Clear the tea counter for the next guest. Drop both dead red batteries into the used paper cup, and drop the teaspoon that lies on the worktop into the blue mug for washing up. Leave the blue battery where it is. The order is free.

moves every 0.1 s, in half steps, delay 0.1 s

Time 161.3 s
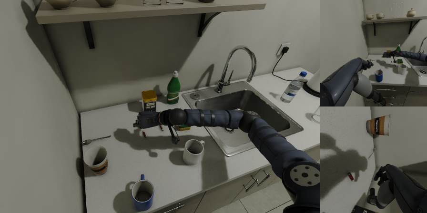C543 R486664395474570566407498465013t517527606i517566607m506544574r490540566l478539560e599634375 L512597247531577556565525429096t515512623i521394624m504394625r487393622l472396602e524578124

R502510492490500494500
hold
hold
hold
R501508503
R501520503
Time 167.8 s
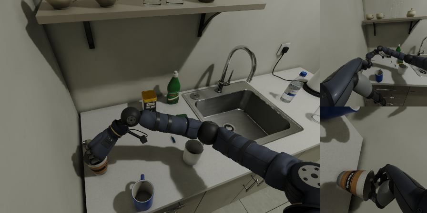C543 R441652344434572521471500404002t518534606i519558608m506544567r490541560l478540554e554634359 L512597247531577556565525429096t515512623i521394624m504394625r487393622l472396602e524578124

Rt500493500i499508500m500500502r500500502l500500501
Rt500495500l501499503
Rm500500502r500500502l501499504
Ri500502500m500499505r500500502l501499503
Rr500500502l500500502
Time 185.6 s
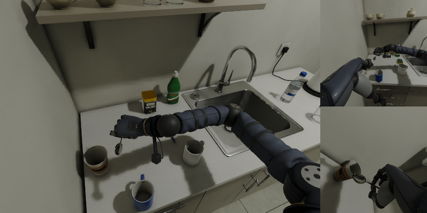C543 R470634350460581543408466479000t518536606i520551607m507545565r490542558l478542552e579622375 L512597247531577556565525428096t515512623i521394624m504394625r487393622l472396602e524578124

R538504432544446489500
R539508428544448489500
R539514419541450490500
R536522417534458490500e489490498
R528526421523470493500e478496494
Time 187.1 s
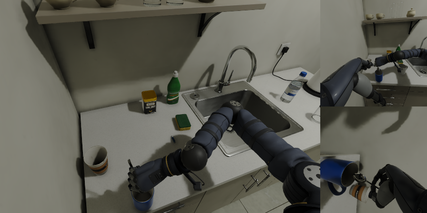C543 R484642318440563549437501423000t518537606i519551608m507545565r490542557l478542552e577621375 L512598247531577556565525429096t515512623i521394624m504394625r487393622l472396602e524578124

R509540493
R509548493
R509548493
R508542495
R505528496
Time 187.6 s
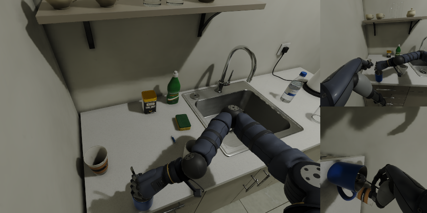C543 R486653316440563549437500423000t518537606i519551608m507545565r490542557l478542552e579627374 L512597247531577556565525429096t515512623i521394624m504394625r487393622l472396602e524578124

R502514497
R501506498
hold
hold
R500498500t500503498i500498499
Rt500501500i500499500
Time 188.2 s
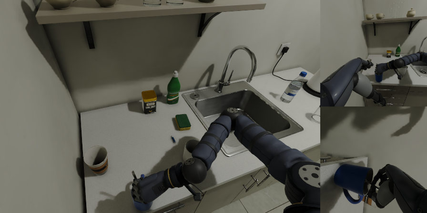C543 R487656316440563549437501423000t518537606i519551608m507545565r490542557l478542552e579629374 L512597247531577556565525429096t515512623i521394624m504394625r487393622l472396602e524578124

R500498500t500499500i500501500
Rt500498500i500502500
Rt500496500i499504500
Rt500495500i499505500
Rt499489500i498514500m500500502r500500503l500499502
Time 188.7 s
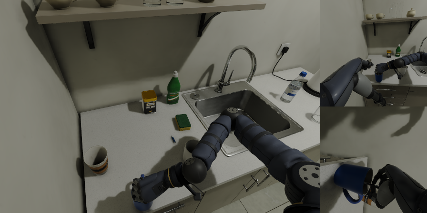C543 R487655316440563549437501423001t518534606i519555608m507545565r490542557l478542552e579629374 L512597247531577556565525429096t515512623i521394624m504394625r487393622l472396602e524578124

Rt498483502i497520499m500497504r500500504l501497503
Rt497484509i497525508m500499507r500499503l500499503
R500498500t499482515i498525517m499500506r501497504
R502486501t502484514m499501505r500498505l500500502
R502472501t502490508
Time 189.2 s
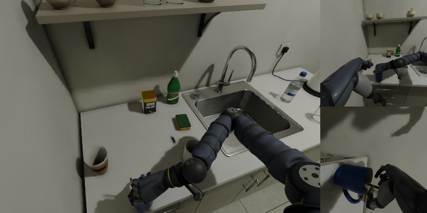C543 R487655316440563549437501423042t516510619i515589622m506543572r490540562l478540556e579628374 L512597247531577556565525429096t515512623i521394624m504394625r487393622l472396602e524578124

R504446505498502499500t500497503r500500502e494464506
R509420512498504496500t500499501r500501501l501500502e498446511
R519402523496508495500
R525396532494510494500t499499500
R530412536493512491500t498499500l500500501
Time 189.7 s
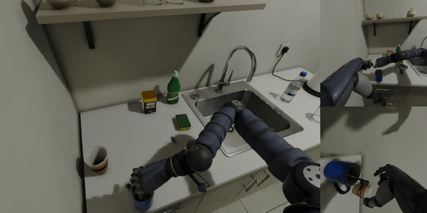C543 R490636319444565550434500425050t517502624i515592625m506544574r490540566l479539558e580615376 L512597247531577556565525429096t515512623i521394624m504394625r487393622l472396602e524578124

R530432536493512491500
R524458530494508494500
R515480521495506497500
R508494510
R502498504
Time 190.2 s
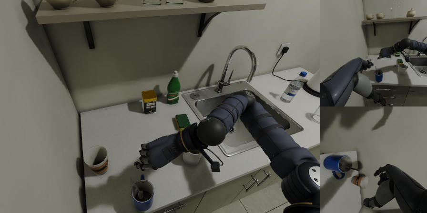C543 R496623327451571551428500431051t515502624i515592625m506544574r490541566l479539559e586609378 L512597247531577556565525428096t515512623i521394624m504394625r487393622l472396602e524578124

hold
hold
hold
hold
hold
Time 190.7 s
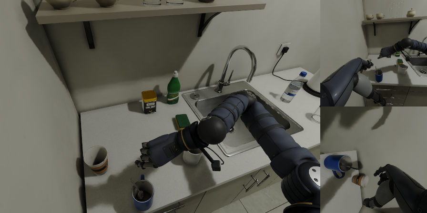C543 R496623327451571551428500431051t515502624i515592625m506544574r490541566l479539559e586609378 L512597247531577556565525429096t515512623i521394624m504394625r487393622l472396602e524578124

hold
hold
hold
hold
hold
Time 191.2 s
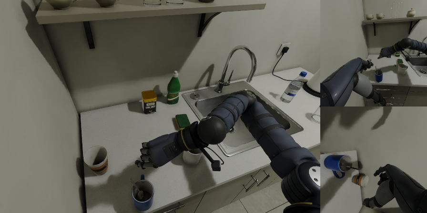C543 R496623327451571551428500431051t515502624i515592625m506544574r490541566l479539559e586609378 L512597247531577556565525429096t515512623i521394624m504394625r487393622l472396602e524578124

done
